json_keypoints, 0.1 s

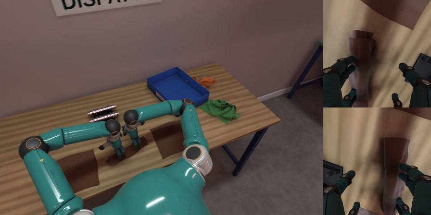R 451 -99 43, 19 3 -98, -97 -16 -19, 101, tips 0 -59 146, 12 59 147, -12 59 147. L 438 0 45, 19 3 -98, 97 16 19, 100, tips 0 59 146, 12 -58 147, -12 -59 147. Base. Camera -181 104 977, 58 -37 -72, -53 -85 1
{"right": {"points": [428.4, -101.7, 160.7, 510.0, -89.1, 54.7, 393.0, -108.0, 31.2], "thumb": [0.0, -59.3, 145.6], "index": [11.5, 58.8, 146.6], "middle": [-11.5, 58.5, 146.6]}, "left": {"points": [415.6, -3.4, 162.8, 496.5, 9.7, 56.6, 380.1, -9.4, 33.5], "thumb": [0.0, 59.0, 145.8], "index": [11.5, -58.0, 146.8], "middle": [-11.5, -58.7, 146.6]}, "base": [0.0, 0.0, 0.000]}

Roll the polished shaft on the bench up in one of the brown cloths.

{"right": {"points": [432.5, -102.1, 163.5, 514.8, -89.3, 58.2, 398.5, -108.1, 33.7], "thumb": [0.0, -59.6, 145.6], "index": [11.5, 58.0, 146.8], "middle": [-11.5, 58.0, 146.7]}, "left": {"points": [419.5, -2.8, 165.6, 501.1, 10.5, 60.1, 385.6, -8.6, 36.1], "thumb": [0.0, 59.2, 145.7], "index": [11.5, -57.6, 147.0], "middle": [-11.5, -57.6, 146.7]}}
